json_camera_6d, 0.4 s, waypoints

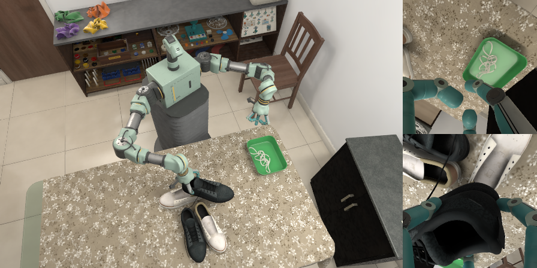R -62 269 1402, 21 55 81, -24 -77 59, 90, tips 0 -55 147, 45 25 146, -48 24 147. L 322 -62 1501, -10 73 67, 27 -63 73, 9, tips 0 0 147, 16 -9 109, -16 -10 109. Base. Camera 1564, -1 -52 -85
{"right": {"position": [-0.062, 0.269, 1.402], "rotation": [-0.950, 0.311, 0.028, -0.235, -0.772, 0.590], "gripper": 0.090, "thumb": [0.000, -0.055, 0.147], "index": [0.045, 0.025, 0.146], "middle": [-0.048, 0.024, 0.147]}, "left": {"position": [0.322, -0.062, 1.501], "rotation": [-0.957, -0.257, 0.133, 0.270, -0.630, 0.728], "gripper": 0.009, "thumb": [0.000, 0.000, 0.147], "index": [0.016, -0.009, 0.109], "middle": [-0.016, -0.010, 0.109]}, "base": [0.000, 0.000, 0.000]}

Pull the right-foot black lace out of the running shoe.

{"right": {"position": [-0.032, 0.221, 1.420], "rotation": [-0.789, 0.598, -0.139, -0.573, -0.636, 0.517], "gripper": 0.075, "thumb": [0.000, -0.029, 0.143], "index": [0.015, 0.007, 0.138], "middle": [-0.016, 0.003, 0.138]}, "left": {"position": [0.312, -0.058, 1.496], "rotation": [-0.947, -0.284, 0.154, 0.303, -0.617, 0.727], "gripper": 0.009, "thumb": [0.000, 0.000, 0.147], "index": [0.016, -0.009, 0.109], "middle": [-0.016, -0.010, 0.109]}, "base": [0.000, -0.001, 0.001]}
